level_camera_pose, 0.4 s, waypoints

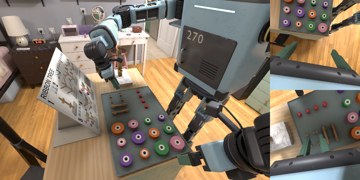R -80 408 548, 39 92 6, 19 -2 -98, 28. L 190 339 159, -9 93 36, 97 0 22, 110. Base. Camera 530, 2 62 78, 100 -4 0
R480602387539592506519498402028 L548585290491593536597500522110 B500500500

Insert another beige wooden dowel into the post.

R479616374542590511532496405028
